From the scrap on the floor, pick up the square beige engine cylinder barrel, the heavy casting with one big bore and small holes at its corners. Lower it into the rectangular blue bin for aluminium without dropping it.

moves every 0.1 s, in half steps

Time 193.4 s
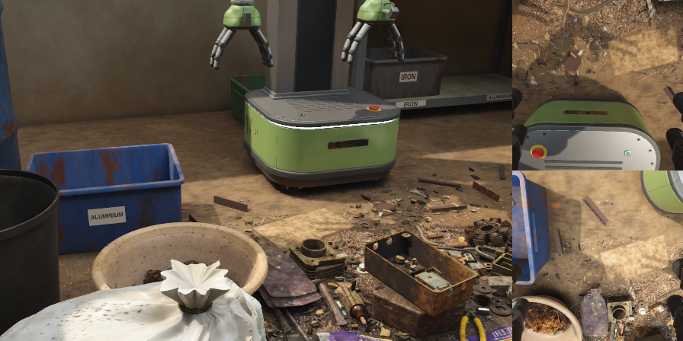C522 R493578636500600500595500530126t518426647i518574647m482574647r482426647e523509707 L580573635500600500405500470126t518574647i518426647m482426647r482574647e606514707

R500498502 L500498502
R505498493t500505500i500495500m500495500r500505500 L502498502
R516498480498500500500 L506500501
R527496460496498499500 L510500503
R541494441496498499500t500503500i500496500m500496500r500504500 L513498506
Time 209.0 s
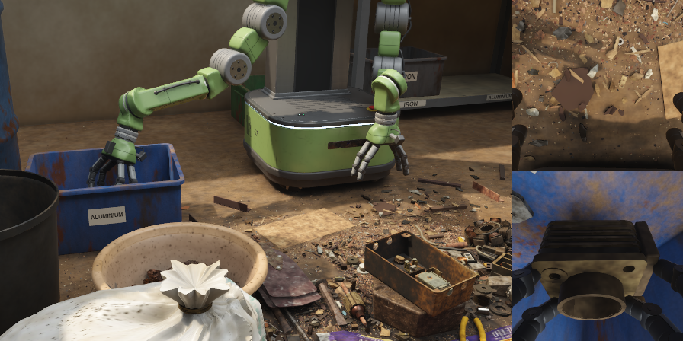C522 R404665607471587461579500439094t519446646i518556646m482529647r482459646e485588673 L594657640501600500405501470126t518574647i518426647m482426647r482574647e610599715

R504556500
R504536498
R502522500
R502512500
R502506500
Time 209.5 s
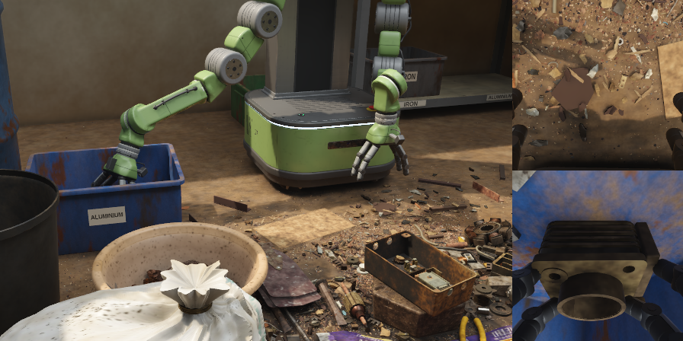C522 R404674607470587460579500439094t519446646i518556646m482529647r482459646e482588671 L594656640500600500405500470126t518574647i518426647m482426647r482574647e610599715

R504506501498500502500i501451493m501458480r501541487
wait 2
Rt500527498i501463497m501467487r501532492
R506502501t500509500i500487501m500488497r500511499
R506500501t500499500i500501500m500501500r500499500
R504498503t500499500i500501500m500501500r500499500
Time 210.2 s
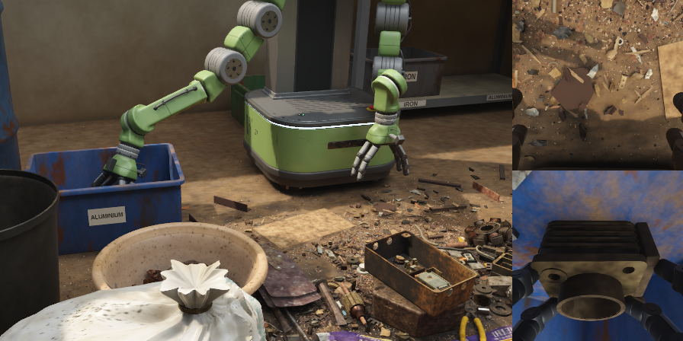C522 R404674607470586460579499439097t519444646i518557646m482530647r482457647e481588671 L594657640501600500405500470126t518574647i518426647m482426647r482574647e610599715

R504488503t500499500i500502500m500502500r500499500
R504476501t500499500i500502500m500502500r500499500
R502458500t500496500i500505500m500507500r500494500
R500442500t500492500i500510500m500517500r500485500
R500426502t500490501i500514501m500527500r500481500
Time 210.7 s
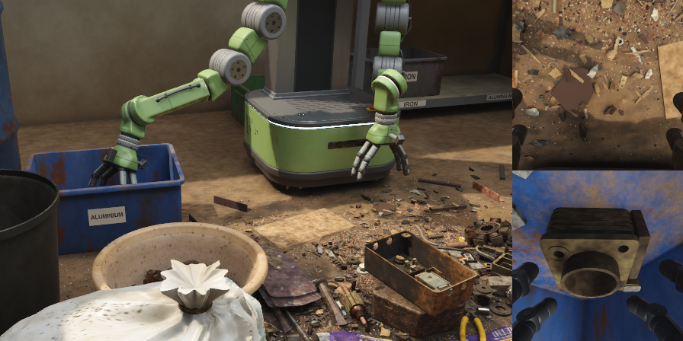C522 R405666607469586460579500439108t519440646i518563646m482537647r482451647e485589673 L594657640500600500405500470126t518574647i518426647m482426647r482574647e610599715

R500412502t500487501m500532500r500480500
R502402502m500526500r500482500
R505400505t500494500m500518499
R507402509m500508499
R507408511
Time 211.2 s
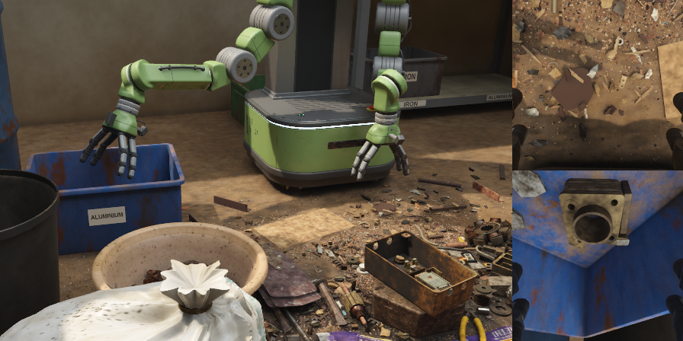C522 R406640608469586460579500439126t519426647i518574647m482574647r482426647e489588676 L594657640501600500405500470126t518574647i518426647m482426647r482574647e610599715

R507428511
R507450509
R503472506
R500488502
hold
